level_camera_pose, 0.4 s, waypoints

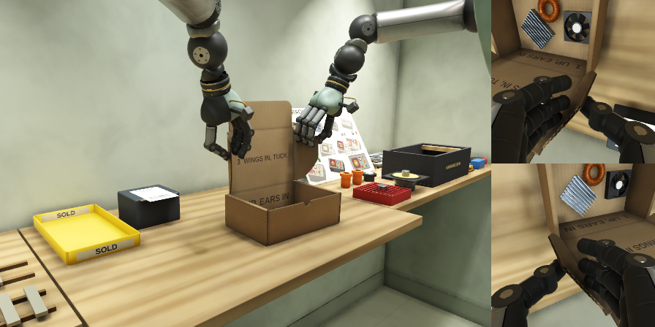R 173 126 978, -41 91 -6, -72 -36 -59, 10, tips 0 -15 144, 23 13 145, 0 13 145, -23 19 147. L -33 128 821, 17 91 38, -77 36 -52, 7, tips 0 14 143, 23 -11 145, 0 -11 144, -23 -18 147. Base. Camera 321, 0 19 98, 100 0 0
R543531495459591494428464441010t500500500i500500500m500500500r500500500 L492532455517591538423536448007t500500500i500500500m500500500r500500500 B500500500

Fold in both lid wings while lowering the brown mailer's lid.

R538531488455589500421460454015t500498501i500502501m500502501r500495499 L499532458513589544434541437012t500501501i500497501m500497501r500505499
